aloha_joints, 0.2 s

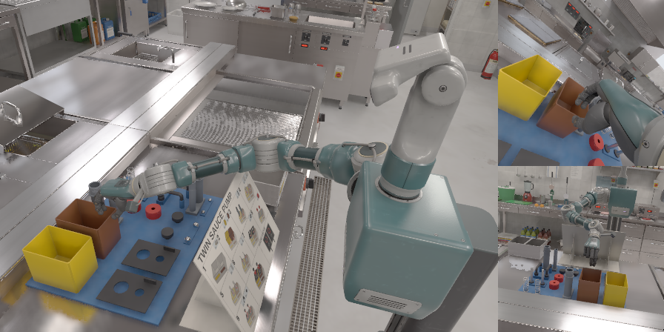R joints 64 33 -73 79 21 -52 62, 742 -121 160, 33 0 -94, 94 -2 33, 22, tips 15 28 124, 23 65 125, 6 65 125, -10 40 66, -22 39 59. Torso joints 850. Base. Camera 215 557 892, 16 -81 -57, -97 -24 8
[1.125, 0.582, -1.276, 1.381, 0.372, -0.899, 1.085, 0.23, 0.015, 0.028, 0.124, 0.023, 0.065, 0.125, 0.006, 0.065, 0.125, -0.010, 0.040, 0.066, -0.022, 0.039, 0.059, 0.850, 0.000, 0.000, 0.000]

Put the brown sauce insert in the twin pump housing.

[1.098, 0.564, -1.281, 1.337, 0.332, -0.857, 1.102, 0.23, 0.015, 0.028, 0.124, 0.023, 0.065, 0.125, 0.006, 0.065, 0.125, -0.010, 0.040, 0.066, -0.021, 0.039, 0.060, 0.850, 0.000, 0.000, 0.000]
